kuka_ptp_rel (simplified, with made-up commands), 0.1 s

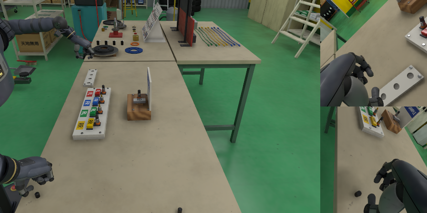R joints 74 120 -101 130 119 -39 -63, 270 -389 50, 4 4 -100, 66 75 6, 14, tips 17 27 107, 17 68 108, 7 43 75, -10 40 66, -22 39 59. L joints 122 109 -118 126 80 -57 4, 400 419 123, 5 -1 -100, -96 26 -6, 14, tips 17 -27 106, 18 -67 108, 7 -44 74, -10 -40 66, -21 -39 60. Torso joints 652. Base. Camera 478 -926 621, 22 82 -52, 97 -24 3

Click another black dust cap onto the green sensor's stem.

R: PTP_REL {A1 0.31, A2 0.09, A3 -1.01, A4 -0.42, A5 0.55, A6 0.16, A7 -1.45}
R: GRIP(14.1)
L: GRIP(13.4)
